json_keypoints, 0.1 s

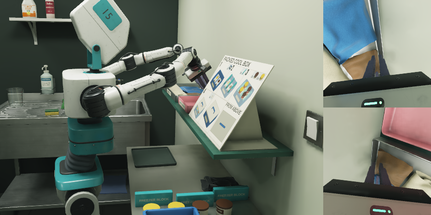R 693 114 381, 60 30 -75, -80 15 -58, 14. L 710 200 379, 49 -37 -79, 80 -15 58, 14. Base. Camera -81 -1372 673, 31 92 -24, 95 -32 1
{"right": {"points": [620.9, 78.2, 470.7, 706.4, 111.3, 391.3, 678.9, 116.3, 371.2]}, "left": {"points": [651.0, 244.3, 473.2, 723.8, 197.2, 388.5, 696.5, 202.5, 368.9]}, "base": [0.0, 0.0, 0.000]}

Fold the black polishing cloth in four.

{"right": {"points": [607.8, 80.5, 489.4, 695.0, 113.0, 411.2, 665.2, 118.4, 389.3]}, "left": {"points": [636.9, 247.2, 490.9, 712.1, 199.4, 408.3, 682.6, 204.9, 386.6]}}
